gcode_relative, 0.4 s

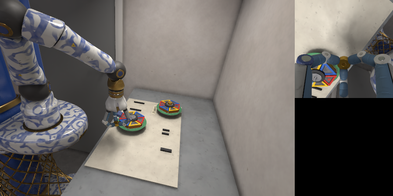R 395 43 95, 0 0 -100, -100 1 0, 20, tips 0 -18 131, 16 8 131, -16 9 131. Base. Camera 624 -524 561, -15 87 -47, 97 21 8

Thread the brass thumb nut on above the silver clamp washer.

G91 G1 X22.5 Y73.5 Z-1.3 A-0.1 B0.2 C34.6 S5.6
